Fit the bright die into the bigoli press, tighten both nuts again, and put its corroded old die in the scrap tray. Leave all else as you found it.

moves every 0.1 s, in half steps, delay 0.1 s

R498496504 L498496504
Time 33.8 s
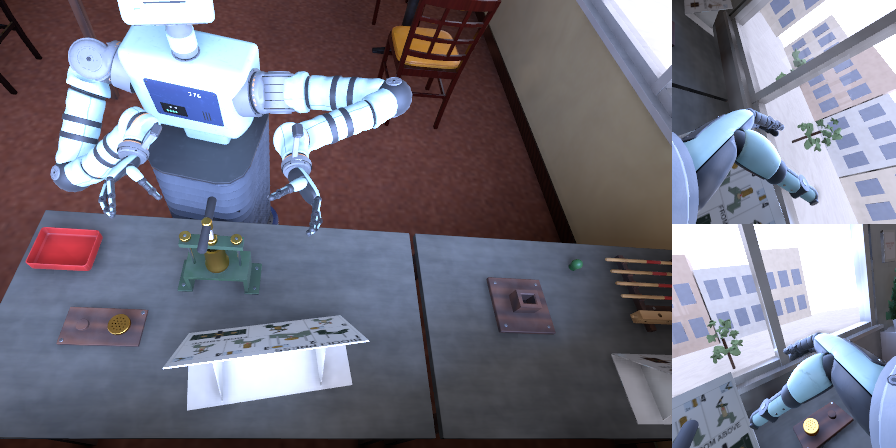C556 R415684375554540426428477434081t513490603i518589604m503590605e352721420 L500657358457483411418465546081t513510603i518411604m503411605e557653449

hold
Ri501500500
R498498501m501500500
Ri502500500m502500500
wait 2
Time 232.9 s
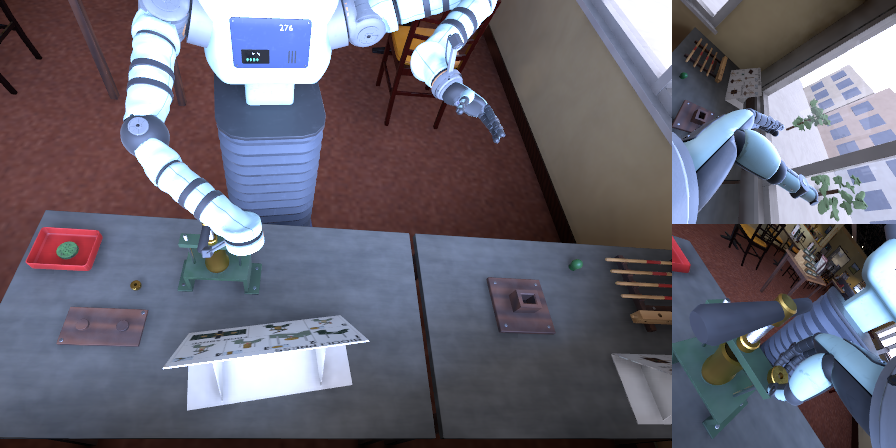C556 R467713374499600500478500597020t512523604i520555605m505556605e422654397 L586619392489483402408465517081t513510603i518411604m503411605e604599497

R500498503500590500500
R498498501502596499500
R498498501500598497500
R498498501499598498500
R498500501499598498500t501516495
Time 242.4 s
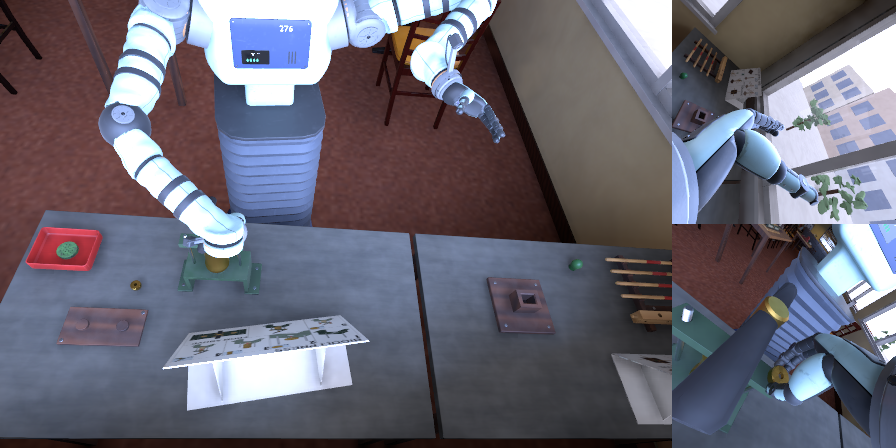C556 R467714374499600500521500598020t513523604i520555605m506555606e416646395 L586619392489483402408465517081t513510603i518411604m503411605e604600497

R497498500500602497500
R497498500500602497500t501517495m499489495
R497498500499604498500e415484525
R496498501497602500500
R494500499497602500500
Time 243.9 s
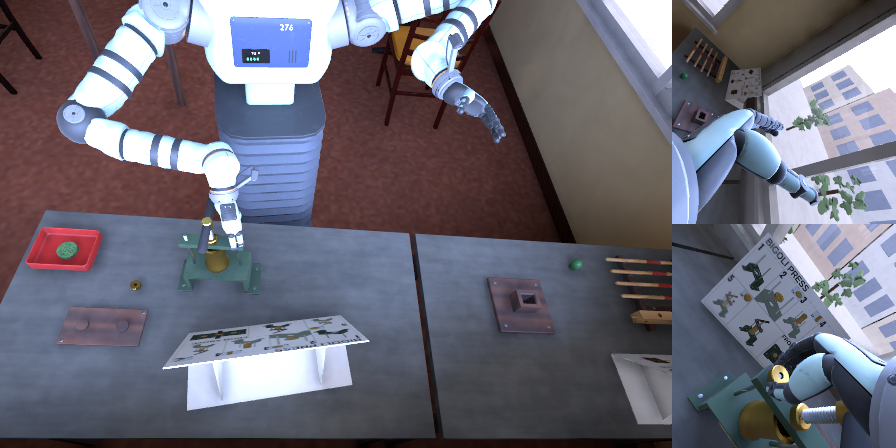C556 R467714375501600501523501403020t514523604i520555605m505555605e387658407 L586619392489483402408465517081t513510603i518411604m503411605e604599497

R496498501497574502500e561528490
R496496501497546502500
hold
hold
hold
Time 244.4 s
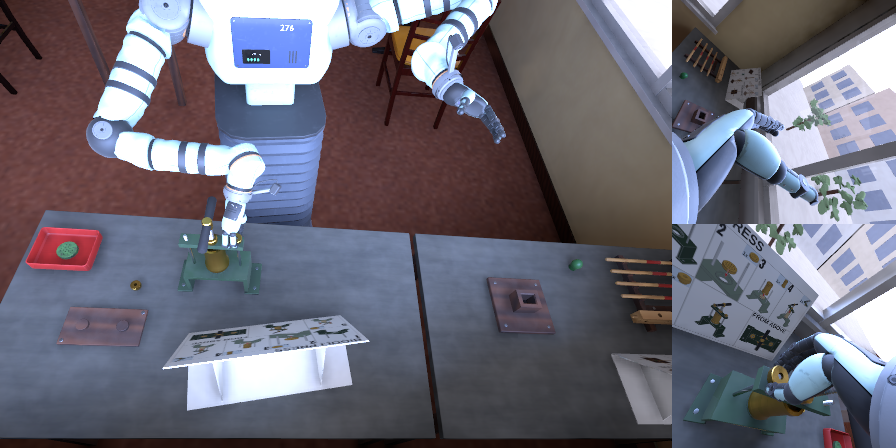C556 R467714374500600500468500405020t513522605i520554605m505554605e399665405 L587619392489483402408465517081t513510603i518411604m503411605e604599497

Rt499515496i499495499m499492497
Rt499506499i500498500m500497499
Rt500499500i500501500m500501500
Rt500499500
Rt500499500i500502500m500502500
Rt500498500i500502500m500502500
R498498501t500497500i500504500m500504500
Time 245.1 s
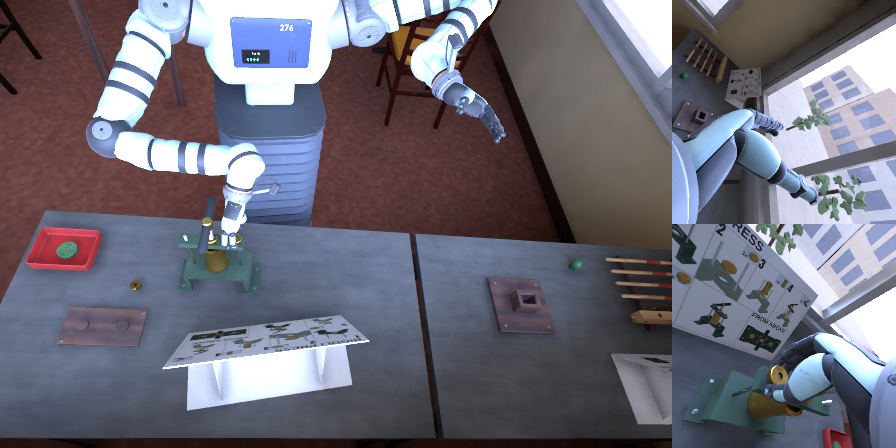C556 R467714374500600500468500405024t514520605i520556605m505556605e400665405 L586619392489483402408465517081t513510603i518411604m503411605e604599497

Rt499497500
Ri500502500
Ri500501500m500502500
Rt500500499i500501500
Rt500501500
Ri500501500
R497498502500478500500
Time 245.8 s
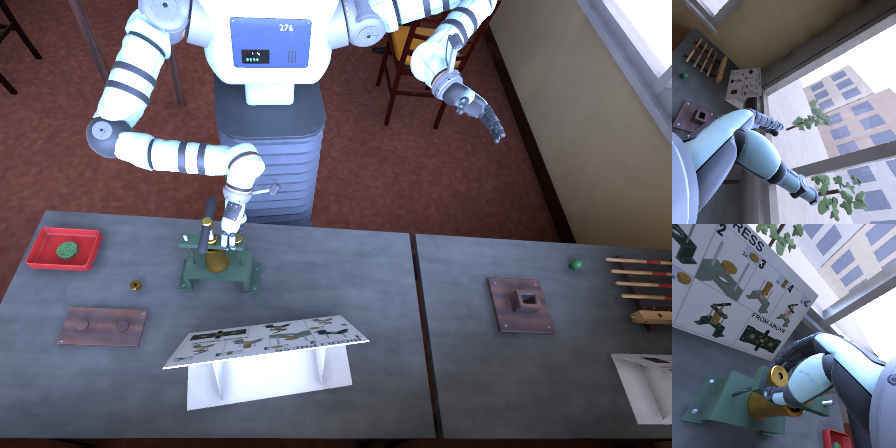C556 R467714374500600500468500405031t513517604i520560605m505561605e400665405 L586619392489483402408465517081t513510603i518411604m503411605e604599497

R497498502502450499500
R497498502502424499500
R496498501502406499500
R496496501500398497500e432448511
R497496502500398497500
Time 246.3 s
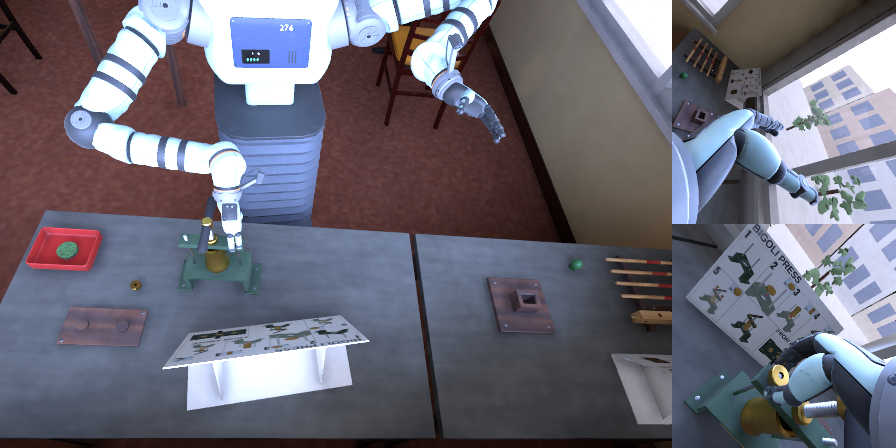C556 R467714374499600501521501402031t513518605i520561605m505561605e388660407 L586619392489483402408465517081t513510603i518411604m503411605e604599497

R497498502502398499500
R500496503502400499500
R500496500502406496500e508426478
R498494497500414497500
R496494495500418500500e520498489
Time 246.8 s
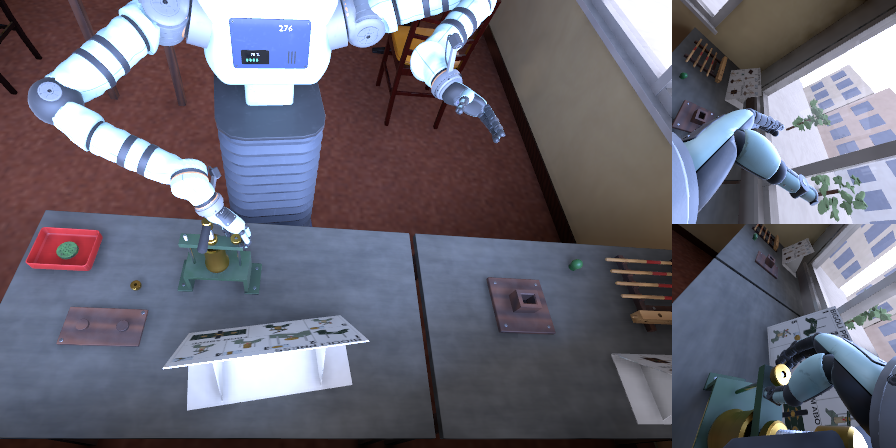C556 R467714375498600500588502452031t513518605i520561605m505561605e381643405 L586618392489483402408465517081t513510603i518411604m503411605e604600497

R500496500502410499500
R501496504503400498500
R500496503503396498500
R501496502502398499500
R501496502500398500500
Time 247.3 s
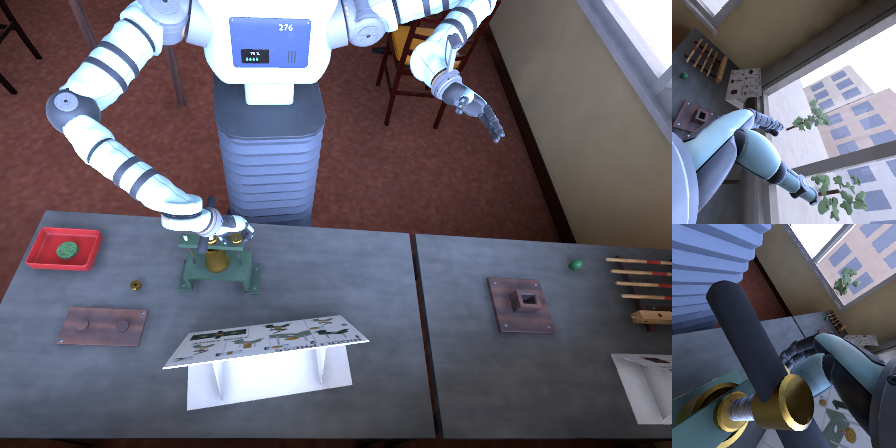C556 R466714374500600500589500546031t513518605i520561605m505561605e391648402 L586619392489483402408465517081t513510603i518411604m503411605e604599497

R501496502500396503500
R501496502500396503500e601494478
R500496503500398503500
R497496502500398503500
R497498502497398502500
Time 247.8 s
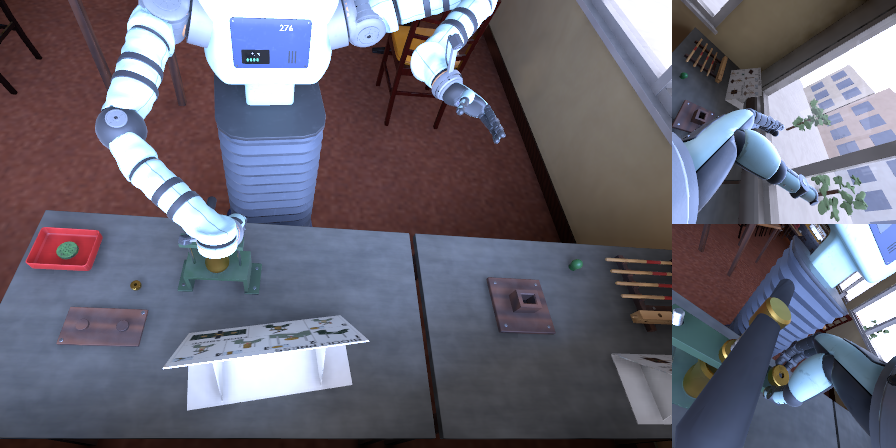C556 R467714374501600501512499599031t513518605i520561605m505561605e415649396 L586619392489483402408465517081t513510603i518411604m503411605e604599497

R498498501497396502500
R497496500497396502500
R496496501497398502500
R497496500497398502500e512490498
R498498501498396501500e503482495
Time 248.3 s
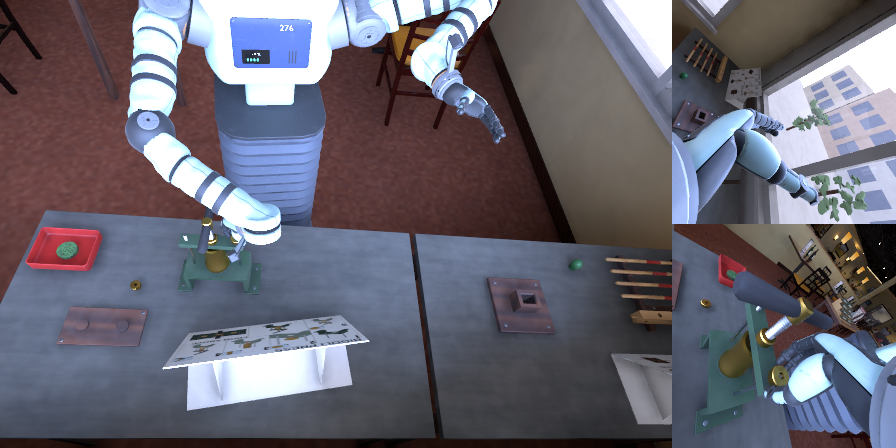C556 R467714374501600500425500566031t513518605i520561605m505561605e426649396 L586619392489483402408465517081t513510603i518411604m503411605e604599497

R497498502500398503500
R496496501498400501500e472506500
R497496500500404500500
R497498502500416500500
R497498502500438500500
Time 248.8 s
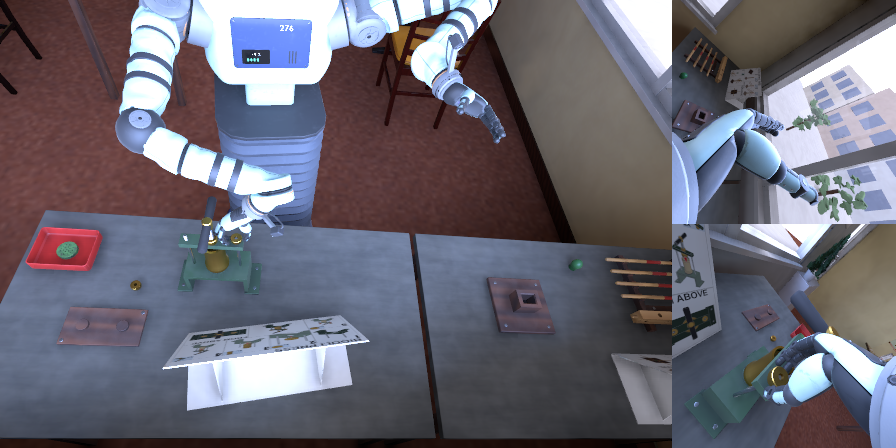C556 R467714374500600500403500475031t513518605i520561605m505561605e421649396 L586619392489483402408465517081t513510603i518411604m503411605e604599497

R498498501500468500500
hold
hold
hold
hold
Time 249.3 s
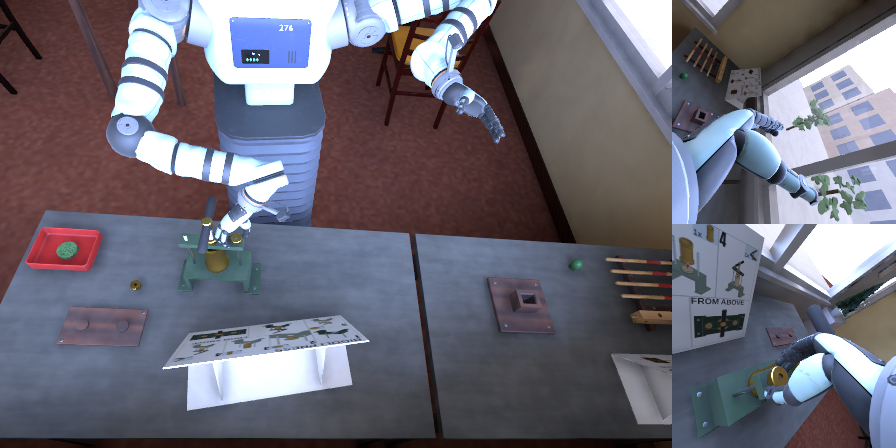C556 R467714374500600500415500448031t513518605i520561605m505561605e416654397 L586619392489483402408465517081t513510603i518411604m503411605e604599497

Rt500502500m500499500
Rt500506500i500496500m500495500
Rt500506500
Rt500503500i500496500m500495500
Rt499500499i500496500m500496500
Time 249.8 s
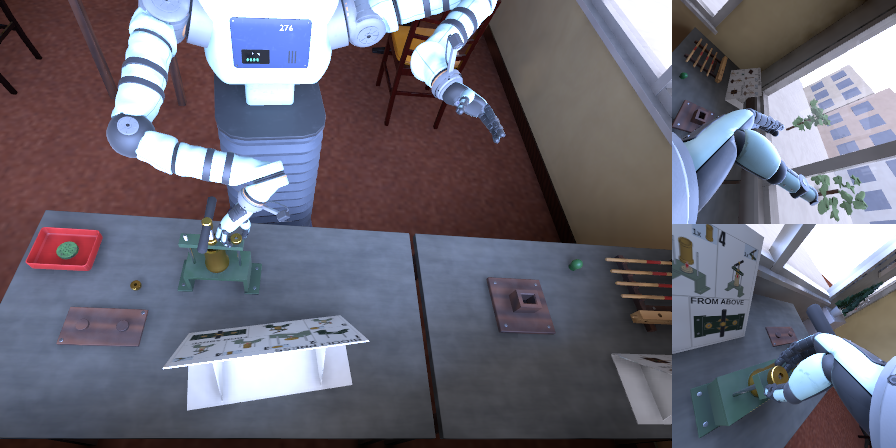C556 R467714374500600500415500448025t513520605i520558605m505557605e416654397 L586619392489483402408465517081t513510603i518411604m503411605e604599497

Rt500503499i499500500m500499500
Rt500510498i499498500m500497499
Rt501517496i499496499m500494498
Rt501520494i499493498m500492497
hold
Rt501519494i499493498m499491496
